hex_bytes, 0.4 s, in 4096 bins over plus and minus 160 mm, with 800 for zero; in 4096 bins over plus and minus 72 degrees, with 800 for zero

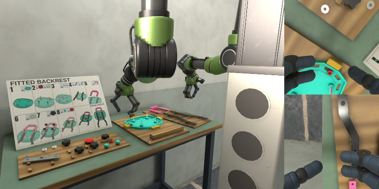R 311 239 1112, 4 100 4, -73 6 -68, 24, tips 0 -21 129, 12 20 131, -12 20 131. L -84 252 833, -2 100 1, -91 -3 42, 45, tips 0 32 131, 12 -31 131, -12 -30 131. Base. Camera 355, 0 19 98, 100 0 0

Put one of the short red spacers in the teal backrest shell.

7FC7F8806800800800CF48008008008008008008008008005E3827A7B7E57FC84EC558007B17F18008417F18008487F1800800800
